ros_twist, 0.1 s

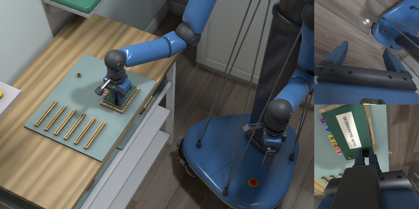R 520 -245 55, 0 0 -100, -36 93 0, 16. L 267 282 106, 3 -1 -100, -69 -72 -1, 94. Base. Camera 1164 850 1607, -38 -50 -78, -80 61 0

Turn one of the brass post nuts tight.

right_twist: {linear: {x: 0.005, y: -0.002, z: -0.001}, angular: {x: 0.00, y: -0.04, z: -0.39}}
right_gripper: {position: 0.010}
left_twist: {linear: {x: 0.000, y: 0.000, z: 0.000}, angular: {x: 0.00, y: 0.00, z: 0.00}}
left_gripper: {position: 0.094}
cmd_vel: {linear: {x: 0.000, y: 0.000}, angular: {z: 0.00}}
